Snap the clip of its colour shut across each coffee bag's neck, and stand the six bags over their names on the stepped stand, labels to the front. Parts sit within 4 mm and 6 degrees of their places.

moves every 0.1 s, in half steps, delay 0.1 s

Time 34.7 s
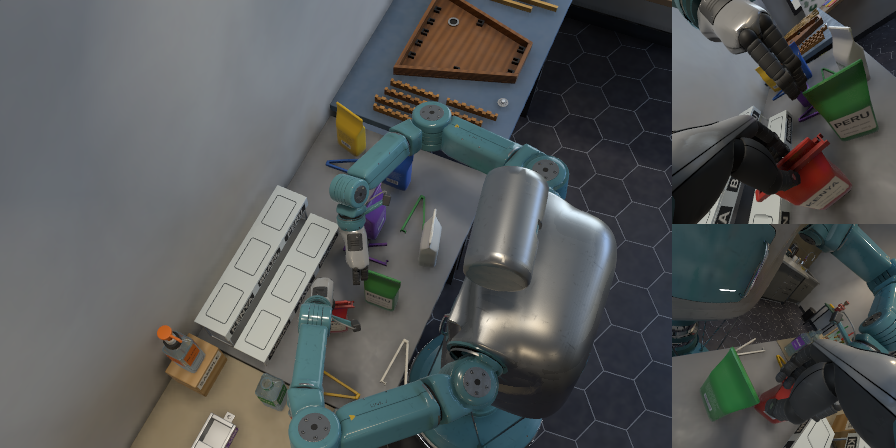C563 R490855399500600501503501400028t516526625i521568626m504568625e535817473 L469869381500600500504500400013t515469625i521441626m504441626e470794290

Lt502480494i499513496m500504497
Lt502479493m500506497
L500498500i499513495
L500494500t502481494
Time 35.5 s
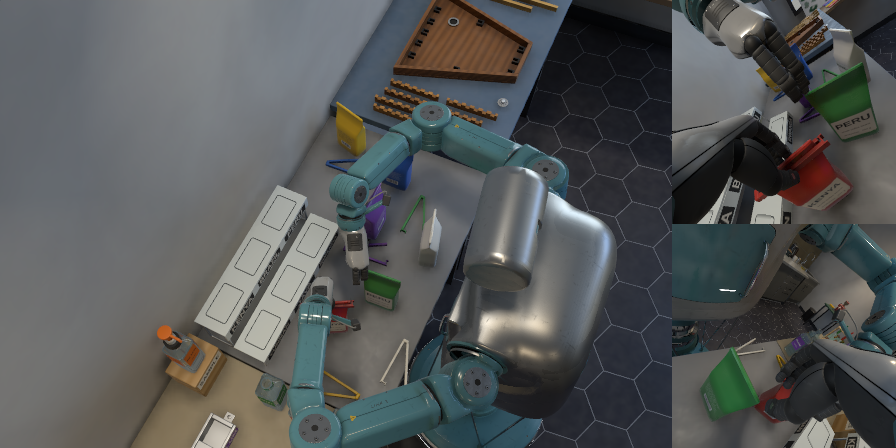C563 R490855399500600501503501400028t516526625i521568626m504568625e535817473 L469867381500600500504500400011t515467624i521442626m504441625e471792289

L494454501500498500500e509472495
L486440503500492500500
L472430503500486500500
L455420503500480500500
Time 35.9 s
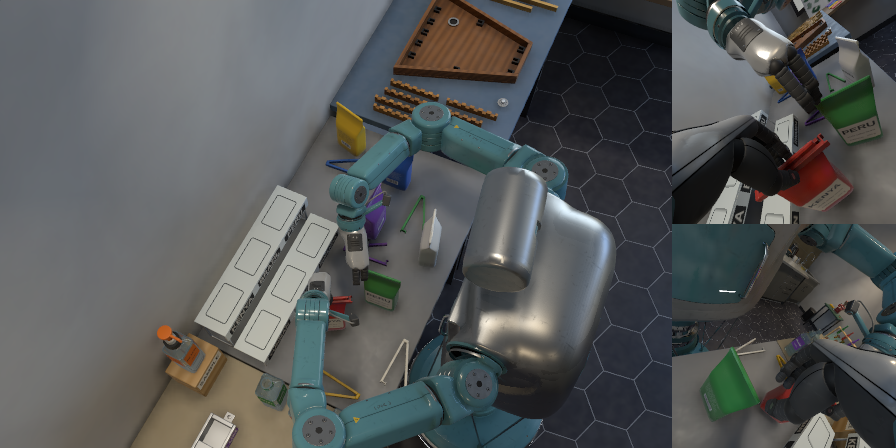C563 R490855399500600501503501400028t516526625i521568626m504568625e535817473 L467857381500600500508500400011t515467624i521442626m504441625e473787288

L445416502500476500500
L439414504500472500500
L437416506500470500500e509460511
L435416505500468502500
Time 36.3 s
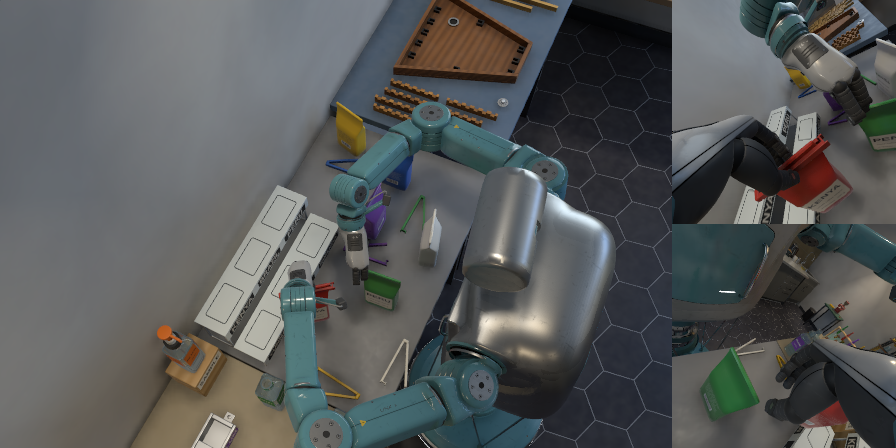C563 R490855399500600501503501400028t516526625i521568626m504568625e535817473 L456840381501600500526500403011t515467624i521442626m504441625e475781288

L431418505500466502500
L427424505500466500500
R498500500 L423430506500464500500
L421438506500462500500e502468540
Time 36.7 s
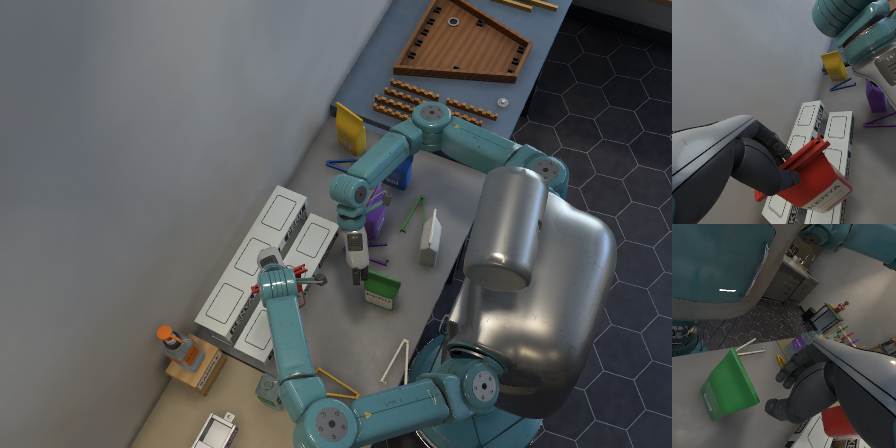C563 R490855399500600501503501400028t516526625i521568626m504568625e535817473 L441823382501600500548500412011t515467624i521442626m504441625e475774293

L421452506500462502500e501470544
L423468506500464502500
L425488504498466502500
L429506505500466502500
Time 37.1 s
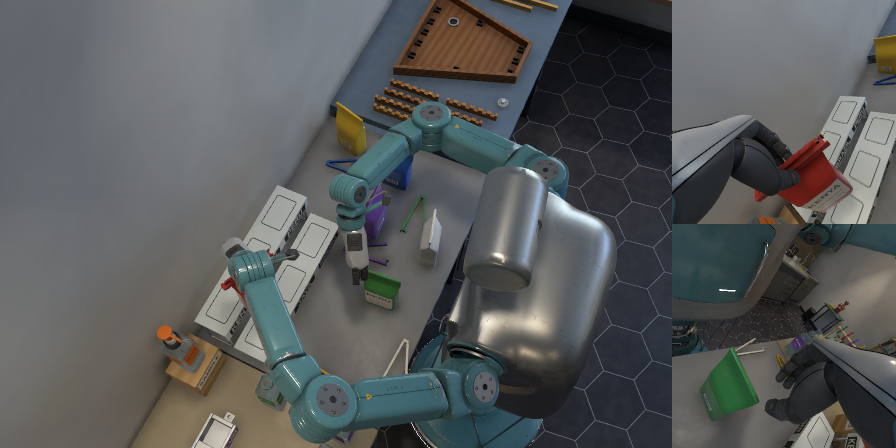C563 R490855398500600501503501400028t516526625i521568626m504568625e535817473 L425815384501600500569500428011t515467624i521442626m504441625e475770303

L433518505500468502500
L435520505500470502500
L441524504500472502500
L449528503500476502500e492510541
